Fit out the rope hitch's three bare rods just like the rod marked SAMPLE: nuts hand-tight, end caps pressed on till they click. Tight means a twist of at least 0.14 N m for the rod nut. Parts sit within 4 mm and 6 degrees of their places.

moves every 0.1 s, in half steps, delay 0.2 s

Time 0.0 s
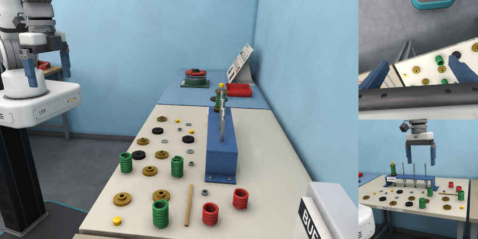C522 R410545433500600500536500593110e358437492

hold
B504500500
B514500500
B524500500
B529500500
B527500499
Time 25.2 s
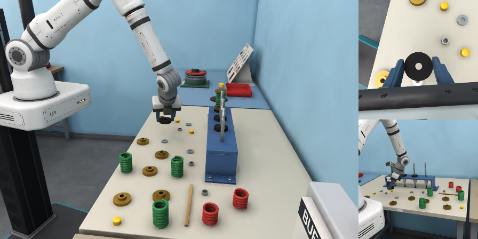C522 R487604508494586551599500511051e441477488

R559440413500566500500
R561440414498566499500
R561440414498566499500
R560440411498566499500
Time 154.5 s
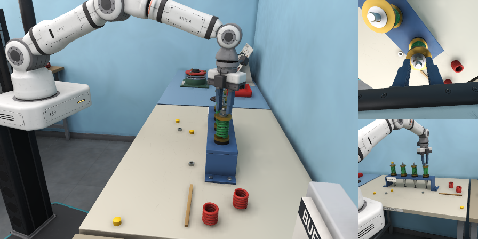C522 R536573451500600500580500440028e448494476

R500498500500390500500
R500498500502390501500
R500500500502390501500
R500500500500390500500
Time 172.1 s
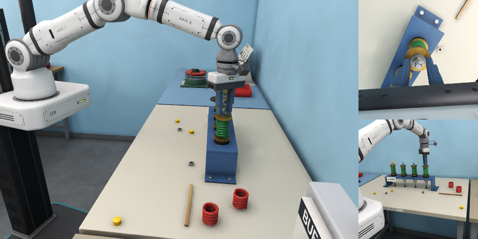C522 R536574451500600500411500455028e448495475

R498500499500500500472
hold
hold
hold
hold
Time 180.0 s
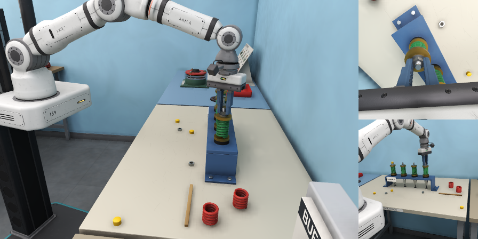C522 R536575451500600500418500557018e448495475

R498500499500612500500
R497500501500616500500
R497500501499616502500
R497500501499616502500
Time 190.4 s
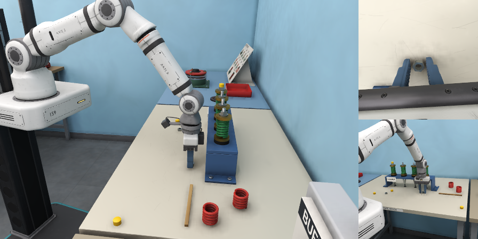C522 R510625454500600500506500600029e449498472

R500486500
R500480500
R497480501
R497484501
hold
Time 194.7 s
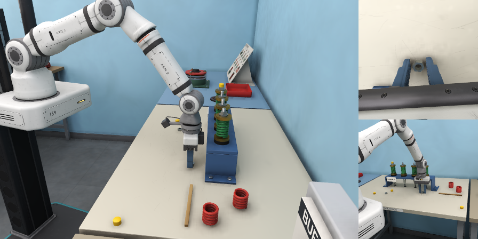C522 R510625454500600500506500600029e449498472

hold
hold
hold
hold
hold
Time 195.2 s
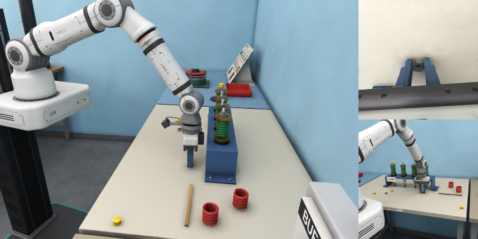C522 R510625454500600500506500600021e449499472

R500498500500500500515
R500498500500500500508
hold
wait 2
R498500499
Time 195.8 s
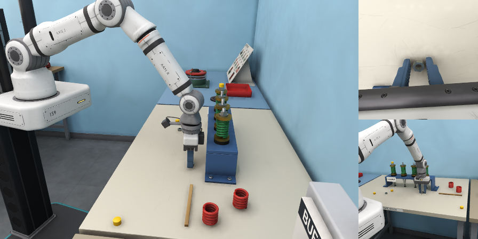C522 R510625454500600500506500600028e449498472

R498496499
R500488500
R500480500
R499478502
R498484499
R500492500
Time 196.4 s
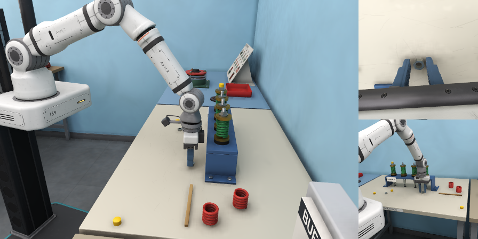C522 R510623454500600500506500600028e449497473

hold
hold
R500508500500502500500
R500516500
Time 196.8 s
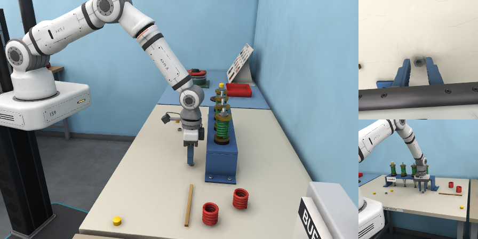C522 R510621454500600500506500600028e448496473

R500520500
R500518500
R499512502
hold
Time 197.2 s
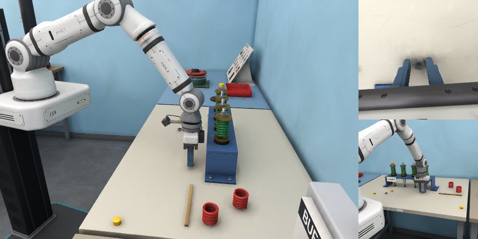C522 R510624454500600500507500600028e449497473

hold
R500498500500500500472
hold
hold
hold
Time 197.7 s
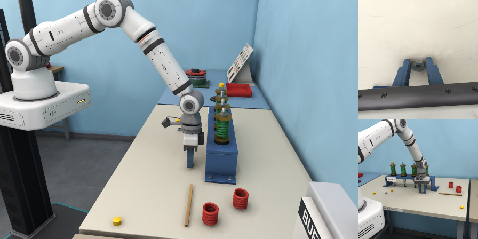C522 R510625454500600500507500600028e449499473

hold
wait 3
R498500499500500500515
R498500499500500500508
hold
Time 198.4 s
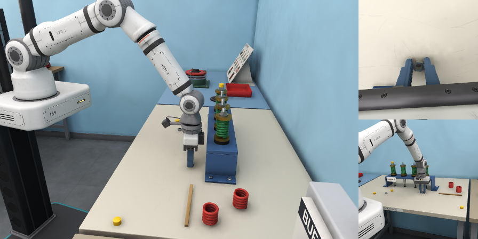C522 R510625454500600500507500600020e449499473

hold
R500494500
R500486500
R500480500
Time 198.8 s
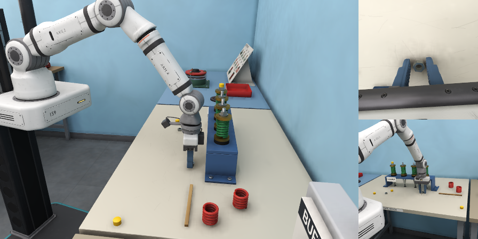C522 R510625454500600500507500600028e449499472

R500480500
R500484500
hold
hold
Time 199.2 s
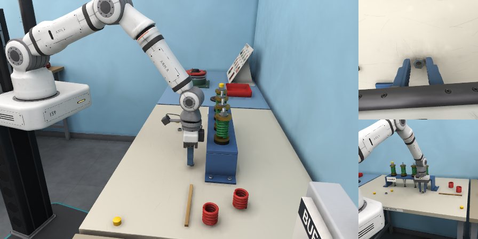C522 R510622454500600500507500600028e448496473

hold
R499508502
R499516502500502500500
R499520502
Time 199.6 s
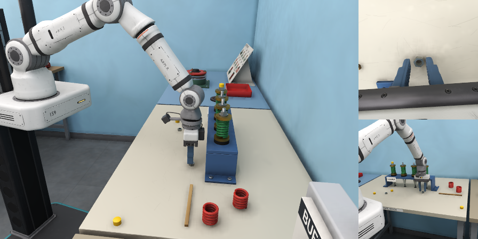C522 R510621454500600500507500600028e448496473

R500518500
R500512500
hold
hold
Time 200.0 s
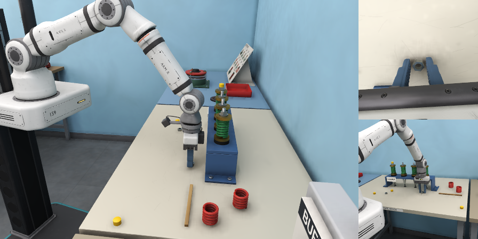C522 R510625454500600500508500600028e449498473

R498498499498500499472
hold
R500500500500500500500
hold
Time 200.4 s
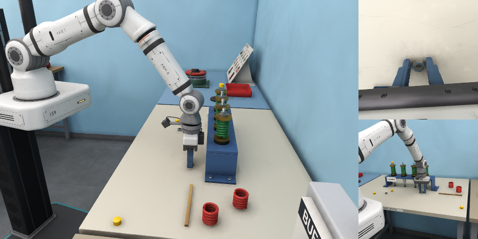C522 R510625454500600500508500600028e449498473

R500500500
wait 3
R500500500500500500514
R500500500500500500508
hold
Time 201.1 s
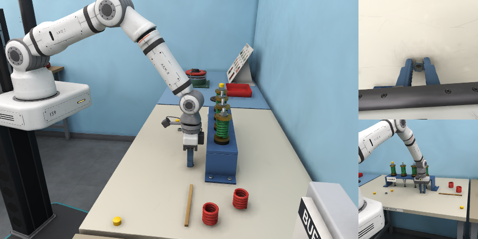C522 R510625454500600500508500600021e449498473

hold
R500494500
R500486500
R500480500
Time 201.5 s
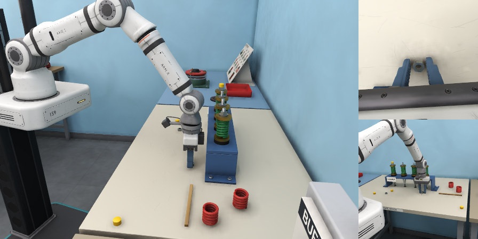C522 R510625454500600500508500600029e449499473

R497480501
R497484501
hold
hold
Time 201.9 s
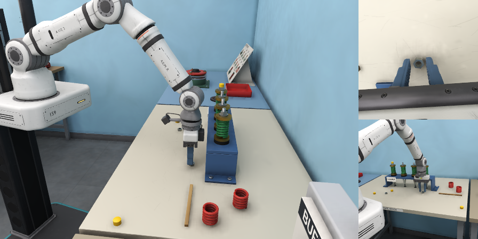C522 R510622454500600500508500600029e448496473

R500500500
hold
R500504500
R500512500
R500518500
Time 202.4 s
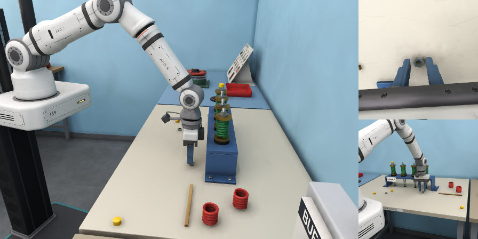C522 R510621454500600500508500600029e448495473

R500520500
R500516500
hold
hold
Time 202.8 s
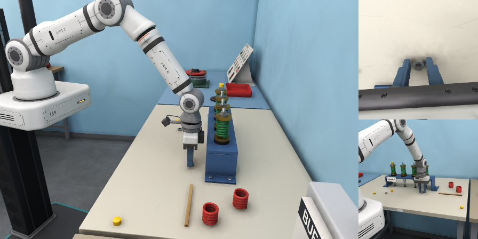C522 R510625454500600500508500600029e449498473

R500498500500500500472
hold
hold
hold
hold
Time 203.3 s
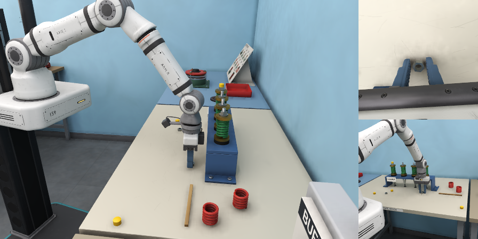C522 R510625454500600500508500600024e449499473

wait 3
R500500500500500500515
R500500500500500500508
hold
hold
